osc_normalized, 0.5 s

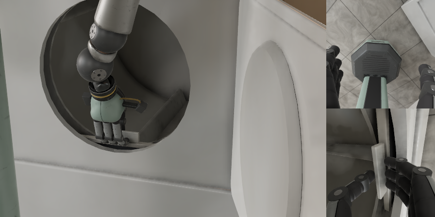R 392 -468 454, 35 -35 -87, -61 61 -50, 15, tips 0 -18 145, 23 15 147, 0 15 147, -23 15 147. L 410 -19 792, 0 0 -100, 0 -100 0, 126, tips 0 76 145, 23 -74 147, 0 -74 147, -23 -74 147. Camera -710 -12 950, 83 -44 -34, -47 -88 0

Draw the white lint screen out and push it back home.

[0.000, 0.000, 0.000, 0.000, 0.000, 0.000, 1.00, 0.000, 0.173, -0.102, 0.000, -0.091, -0.045, 0.000, -0.089, -0.045, 0.000, -0.090, -0.046, 0.000, 0.000, 0.000, 0.000, 0.000, 0.000, -1.00, 0.000, 0.000, 0.000, 0.000, 0.000, 0.000, 0.000, 0.000, 0.000, 0.000, 0.000, 0.000]
